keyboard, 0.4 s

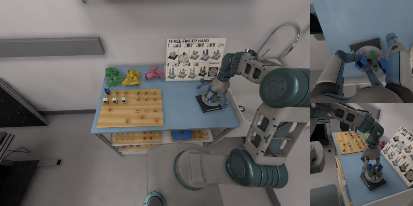R 349 613 455, 1 100 1, 74 -2 67, 18, tips 0 -19 156, 97 0 156, 0 18 156, -97 0 156. Base. Head -2 57. Camera 732, 0 83 55, 100 0 0

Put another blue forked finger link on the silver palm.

> r11 z8 thumb 0 -4 0 index 8 0 -5 middle 0 5 0 ring -9 0 -4
